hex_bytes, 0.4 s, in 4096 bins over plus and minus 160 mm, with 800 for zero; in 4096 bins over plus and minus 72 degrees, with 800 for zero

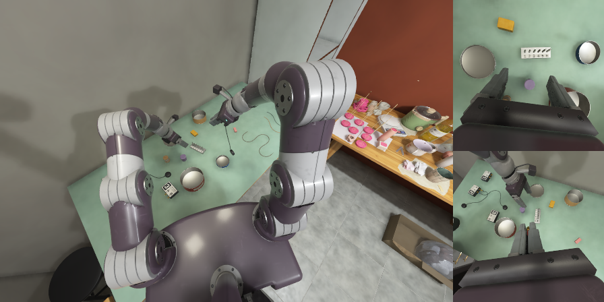R -55 470 473, -62 75 23, 26 -8 96, 8. L -266 693 538, 26 92 29, 75 0 -67, 80. Base. Camera 841, 0 83 56, 100 0 0

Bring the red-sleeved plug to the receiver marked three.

8AA36687B8CF7436F0FFF6D487B7607877FE92B257800800800
